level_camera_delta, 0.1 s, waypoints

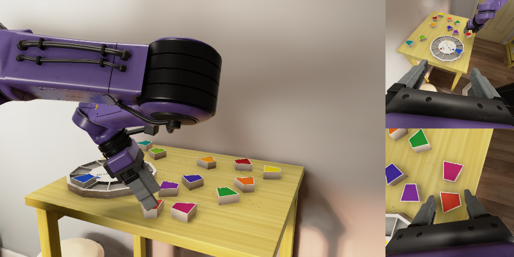R -88 338 682, 51 86 2, 3 0 -100, 62. L -504 132 889, 82 56 -12, -21 10 -97, 94. Camera 382, 0 27 96, 100 0 0

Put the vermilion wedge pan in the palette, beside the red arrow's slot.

R501514500500500500500 L500500500
